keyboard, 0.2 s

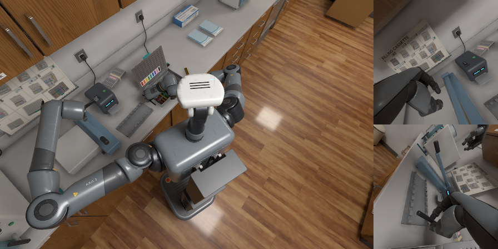R -201 1025 682, -28 93 24, -89 -16 -43, 0, tips 16 36 124, 24 56 125, 6 44 68, -13 42 60. L -472 808 424, 0 100 0, 84 0 -55, 5, tips 16 -31 123, 25 -61 125, 6 -44 75, -13 -40 67. Base. Camera 1121, 4 90 44, 100 -4 0

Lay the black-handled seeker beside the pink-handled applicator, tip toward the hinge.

R> d29 r4 w42 e1 thumb 0 -2 1 index 0 2 1 L> x1
